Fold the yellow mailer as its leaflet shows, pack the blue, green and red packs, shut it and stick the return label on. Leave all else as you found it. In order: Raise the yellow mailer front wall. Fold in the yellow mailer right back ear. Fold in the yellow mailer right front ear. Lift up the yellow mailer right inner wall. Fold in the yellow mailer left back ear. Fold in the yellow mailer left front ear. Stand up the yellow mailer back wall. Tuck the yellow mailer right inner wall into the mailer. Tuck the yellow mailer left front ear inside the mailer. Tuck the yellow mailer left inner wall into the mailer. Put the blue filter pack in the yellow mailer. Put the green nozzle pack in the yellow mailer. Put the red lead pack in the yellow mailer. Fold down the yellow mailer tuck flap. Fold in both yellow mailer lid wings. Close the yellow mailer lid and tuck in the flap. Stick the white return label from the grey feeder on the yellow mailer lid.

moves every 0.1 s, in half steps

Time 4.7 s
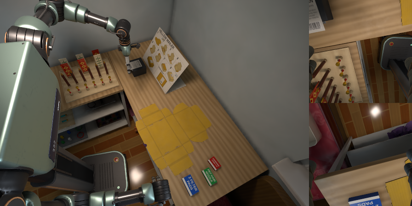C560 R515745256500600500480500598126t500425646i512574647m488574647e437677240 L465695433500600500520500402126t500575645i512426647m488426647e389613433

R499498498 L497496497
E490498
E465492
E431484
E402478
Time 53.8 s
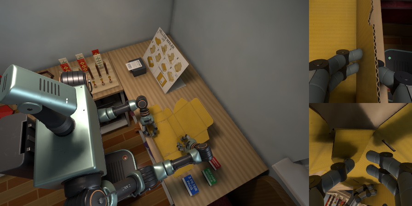C560 R552757327469583547467537413016t500483646i512516647m488516647e497713270 L505765341528574439408501460000t500508644i512496644m488492645e414730353

R494446487521464473500
R495436490518470478500
R494436487519476479500
R491448482524484478500
R481462462528486471500
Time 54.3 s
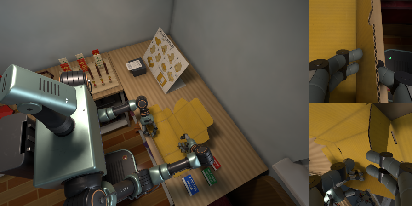C560 R550743324474580554497555417016t500482646i512516647m488516647e493717266 L505765341528574439408501460000t500508644i512496644m488492645e414730353

R465466434532484460500
R447480416525482456500
R438500411513484460500
R438520413501488471500
R438536413493490477500
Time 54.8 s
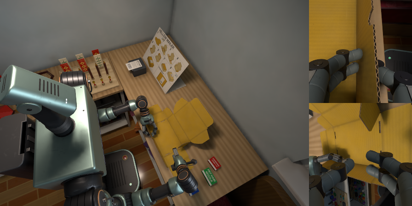C560 R537739302494575566533564430016t500482646i512516647m488516647e473728239 L505765341528574439408501460000t500508644i512496644m488492645e414730353

R442546418487492483500
R444556419481496488500
R456552433482500492500
R467546447485502495500
R482548477490502499500
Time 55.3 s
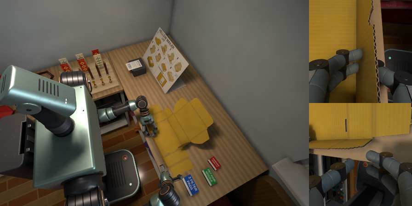C560 R525751284501583555542550424016t500482646i512516647m488516647e455725216 L505765341528574439408501460000t500508644i512496644m488492645e414730353

R497560516494500500500
R519552540
R541522541502496501500
R555504539504492501500
R556498541508488502500t500501500
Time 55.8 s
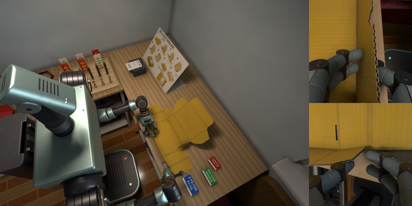C560 R529762288500584554543548424016t500482646i512516647m488516647e458729231 L505765341528574439408501460000t500508644i512496644m488492645e414730353

R549498551510486503500
R533500559510486503500
R516500566510480501500
R497498566509474499500t500499500
R489498553507478498500
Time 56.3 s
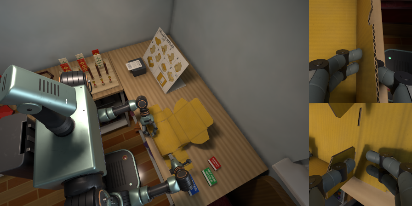C560 R538761303489579560554556436015t500484646i512516647m488516647e470728247 L505765341528574439408501460000t500508644i512495644m488492645e414730353

R493498527
R498498506500498500500
Rt500498500
hold
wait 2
R502502501
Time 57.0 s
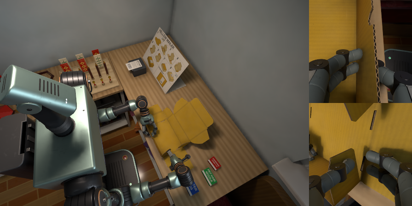C560 R536761309485578561558556442016t500483645i512516647m488516647e470728250 L505765341528574439408501460000t500508644i512496644m488492645e414730353

hold
R501502503
hold
hold
R479498520505478497500t500499501
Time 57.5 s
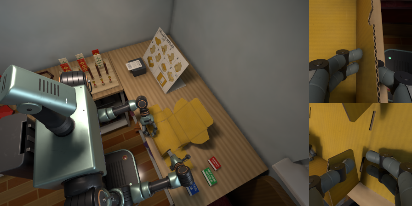C560 R537761309485578561558557442016t500483645i512516647m488516647e471728250 L505765341528574439408501460000t500508644i512496644m488492645e414730353

R457496536509456497500
R443500532514448496500
R442504517514450496500
R460504506509468497500
R485502501504488499500
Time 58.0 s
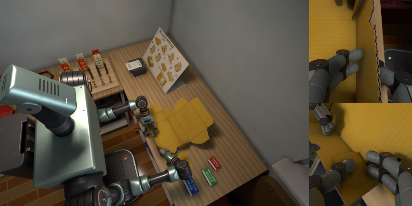C560 R524761315464573559578558475015t500484645i512516647m488516647e470727257 L505765341528574439408501460000t500509645i512496644m488491645e414730353

hold
R498502499
hold
Rt500497501
hold
hold
Rt500496501
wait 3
Rt500496501
R501496498497502501500t500495501
R513472498495514503500
R528444498491524501500
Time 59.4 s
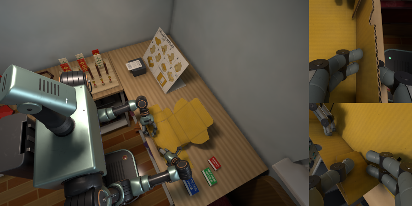C560 R525759315465573559576559472018t500481646i512516647m488516647e470727257 L505765341528574439408501460000t500509645i512496644m488492645e414730353

R528426498491522501500t500498501
R517428499496514501500t500501500
R508454501497508501500t500503500
Rt500503499
R502498501
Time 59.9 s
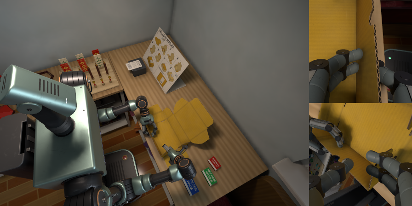C560 R529746314472575559571558460017t500482646i512516647m488516647e473726258 L505765341528574439408501460000t500509645i512496644m488492645e414730353

hold
Rt500501500
hold
hold
R502498501501498498500t500499500i500501500m500501500
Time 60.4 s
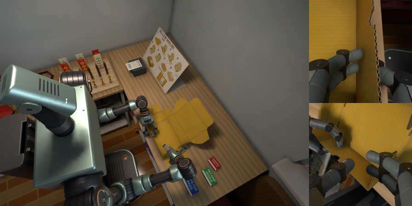C560 R529746314472575559571558460016t500483646i512516647m488516647e473726258 L505765341528574439408501460000t500509645i512496644m488492645e414730353

R510486501506492487500t500491500i500509500m500509500
R518472502513484473500t500488500i500512500m500512500
R525462500519474460500
R528458498524466451500
R525462495525464447500
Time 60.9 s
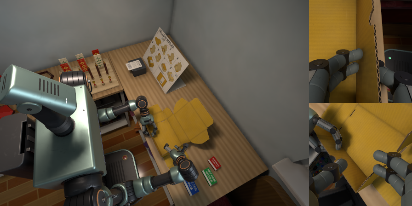C560 R534739314480574564588542478037t500472646i512527647m488526647e476726255 L505765341528574439408501460000t500509645i512496644m488492645e414730353

R520470492526464445500
R511480487527464448500
R503490484529464449500
R494504479531466451500
R486516472532468452500 L496516501
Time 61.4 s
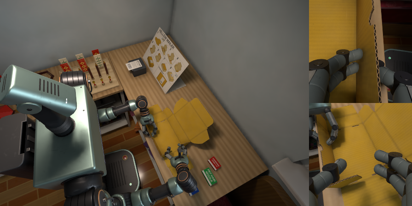C560 R537734310491561579598490519039t500471646i512528647m488528647e473728240 L505765341528574439408501460000t500509645i512496644m488492645e414730353

R477530461538474455500 L496508501
R474542452540482460500 L497498501501500504500
R477552436538498468500 L499488502497500510500
R481558422536512474500 L501478503493500515500
R493560412530526480500 L503470503492500518500
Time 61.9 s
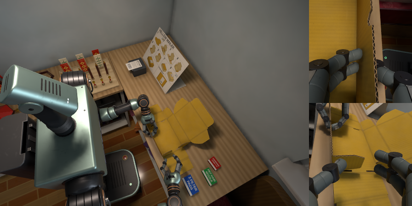C560 R532745295501533594585451517040t500471646i512528647m488528647e457723211 L505762342523575438409494460000t500509645i512495644m488492645e417730354

R511558409521538488500 L505470504491500520500
R523560409514544490500 L507472504489500520500
R531554418507546492500 L507476504491500516500
R532540433504540493500 L505482504494500513500
R529528450502534494500 L505486504497500510500
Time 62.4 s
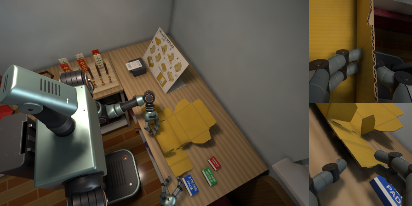C560 R538759274535522591580443482040t500471646i512528647m488528647e447715197 L507756342512573432411478461000t500508645i512495644m488492645e426730359

R518514476501520496500 L501492503498500506500
R504504493
hold
hold
hold
hold
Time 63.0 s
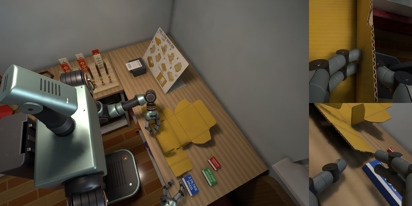C560 R541761269546520586576442472040t500471646i512528647m488528647e446715198 L507755343509572431412474461000t500508645i512495644m488492645e428729360

R497496503
hold
hold
R497498501
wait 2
R506498521
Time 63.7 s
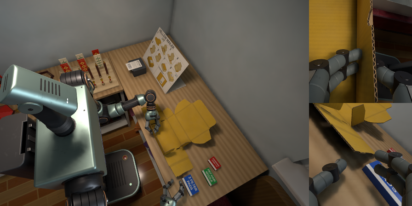C560 R541761269546520586576442473040t500471646i512528647m488528647e446715198 L507755343509572432412474461000t500508645i512495644m488492645e428729360

R516500541
R521496547500502500500
R519490540 L497502501501500498500
R512488523502498501500 L492512498506500489500
R504488508 L487526494509500480500
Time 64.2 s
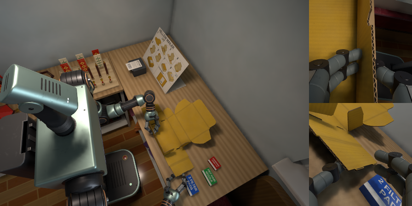C560 R546760279546519587577442472040t500471646i512528647m488528647e448720206 L507757342513573433410480460000t500508645i512495644m488492645e426730359

R501486503503498503500 L485532493511500478500
R501484503504498506500 L487530496511500478500
R503480509504496506500 L490526497509500480500
R503474518505496504500 L492526498507500483500
R500470519505496504500 L496526499505500491500
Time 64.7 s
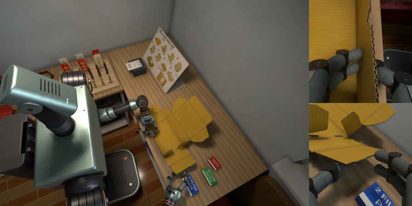C560 R547755281543518589580446472040t500470646i512528647m488528647e450720206 L505764341527575439409500459000t500508645i512495644m488492645e415730353

R500466521506494506500 L496526499
R503460530506494506500 L496522501
R509456545504496506500
R516458556504496506500t500501500
R524460562504496506500
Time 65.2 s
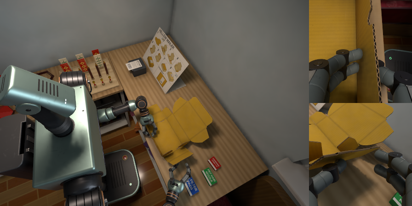C560 R549744292538515591584452473040t500471646i512528647m488528647e452723211 L505765341528574439409502459000t500509645i512496644m488492645e414729353

R525466567503498503500t500501500
R522470568
R513476569
R498484565
R476492560
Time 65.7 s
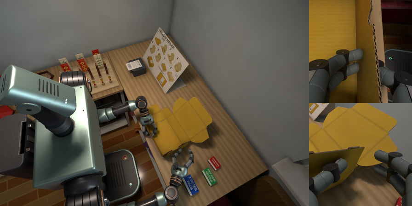C560 R552738307537514592584453473039t500472645i512528647m488528647e455728229 L505765341528574439409502459000t500509645i512496644m488492645e414729352

R463496551t500499500
R471500531
Rt500498500
hold
Rt500497500
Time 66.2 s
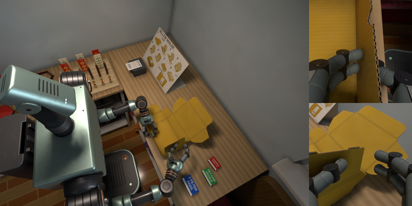C560 R547738314537514592584453473038t500472645i512528647m488528647e450729236 L505765341528574439409502459000t500509645i512496644m488492645e414729352

hold
hold
Rt500497501
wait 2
R505500497
R523502474
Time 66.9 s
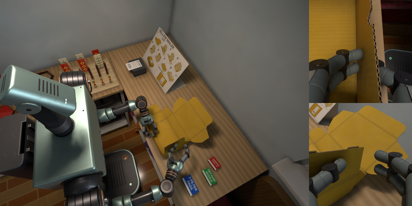C560 R547738314537514592584453473040t500471645i512528647m488528647e450729236 L505765341528574439409502459000t500509645i512496644m488492645e414729352

R541506446
R527514425
R501524414
R478536417498502499500
R471544419497504497500t500501500
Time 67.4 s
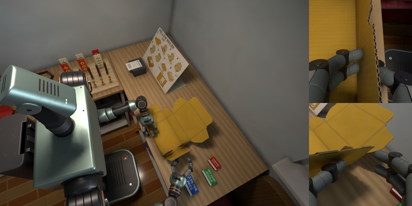C560 R551742296537515592584453473041t500469646i512528647m488528647e454724214 L505765341528574439409502459000t500509645i512496644m488492645e414729353

R475548427496506494500
R483548429496504494500
R482534427497502497500
R478520426
R484508453
